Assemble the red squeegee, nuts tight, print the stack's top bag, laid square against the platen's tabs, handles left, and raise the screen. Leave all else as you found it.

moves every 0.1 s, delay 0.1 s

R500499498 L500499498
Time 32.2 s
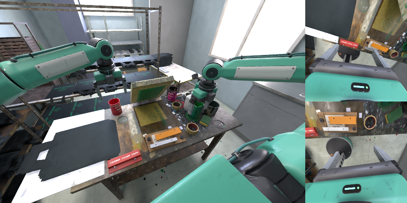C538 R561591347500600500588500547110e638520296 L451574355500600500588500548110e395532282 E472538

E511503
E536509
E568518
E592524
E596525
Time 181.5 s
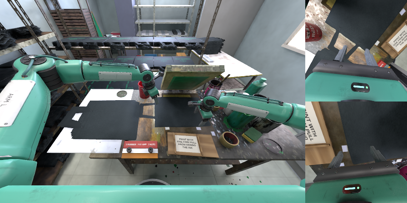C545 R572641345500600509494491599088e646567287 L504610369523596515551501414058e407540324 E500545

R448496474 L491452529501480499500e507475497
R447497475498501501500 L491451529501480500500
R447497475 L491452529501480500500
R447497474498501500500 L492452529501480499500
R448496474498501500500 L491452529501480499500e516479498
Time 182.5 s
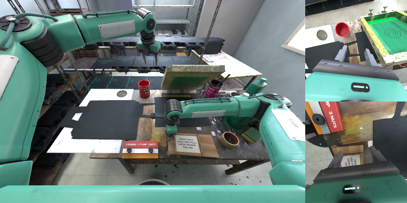C545 R519638319500600504498496600088e611576317 L503565397508595529596500474058e427518321 E500545

R449497475 L549504496501479500500
R448496475499501500500 L544507494501484500500
R449497475499501500500 L532506495501488500500
R455497478498501500500 L516503497501493500500
R465497483
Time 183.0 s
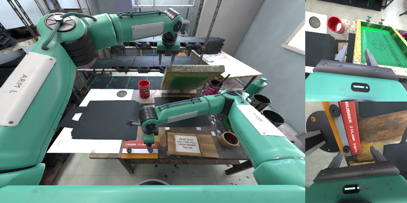C545 R493637307500600501500499600088e582580326 L522568396499595531600501501058e448519322 E500545

R480498490
hold
hold
L501499498
hold
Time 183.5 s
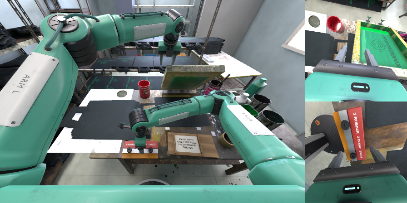C545 R488637305500600500500500600088e577581327 L522568396499595531600500501058e448519322 E500545

hold
L498499499
L498499499
hold
hold
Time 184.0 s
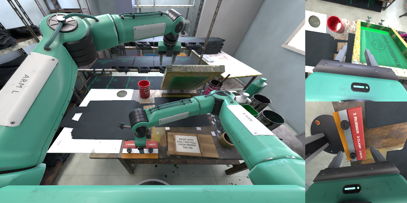C545 R488637305500600500500500600088e577581327 L521568396500595531600500501058e448519322 E500545

R513500506
R528501513501500500500
R541501519
R547502521502500500500e553490488
R550502523
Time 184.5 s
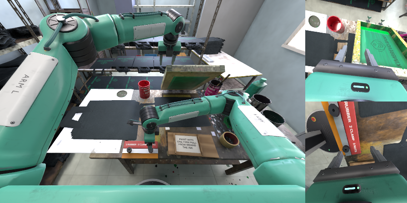C545 R505638313500600502500498600088e594578323 L521568396500595531600500501058e447518322 E500545

R550502523501500500500
R550502523501500500500
R550502523502500500500
R550501524
R550501524502500499500
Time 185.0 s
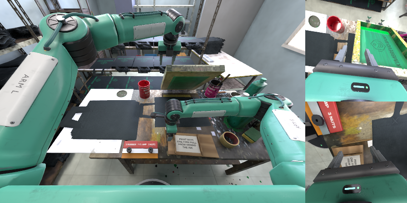C545 R529639325499600504500496600088e621574311 L521568396500595531600500501058e447518322 E500545

R549502524e537491472
R549502523502500500500e534490471
R549502523e531491471
R550502523502500499500e527494472 L498499498
R549502523e522494475
